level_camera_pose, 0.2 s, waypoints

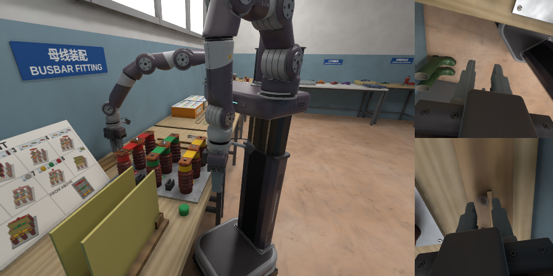R -461 454 901, -1 100 -1, -97 0 25, 26. L 37 368 499, 0 100 0, 22 0 98, 27. Base. Camera 1351, 0 39 92, 100 -1 0
R385613475499600499403500525026 L509592375500600500522500598027 B500500500

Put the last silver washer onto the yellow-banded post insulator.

R385614475499600499403500525026
